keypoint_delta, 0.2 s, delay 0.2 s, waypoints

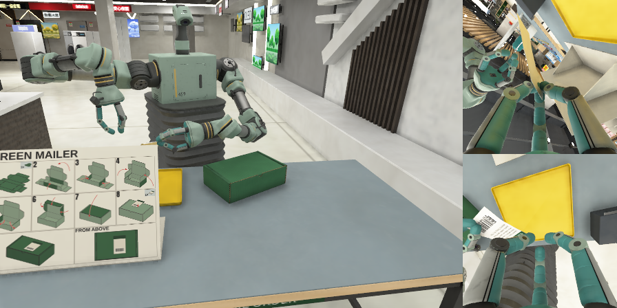R -390 321 971, 15 99 -5, -82 15 56, 19, tips 0 -18 146, 15 9 147, -15 9 147. L -237 351 947, -93 11 -35, 19 96 -21, 0, tips 0 7 147, 5 -4 147, -6 -4 146. Base. Camera 553, 1 39 92, 100 -2 0

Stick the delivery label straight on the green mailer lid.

R505498501502501498495502503t500500500i500500500m500500500 L505500501502511497497488502t500483491i480512484m519511485
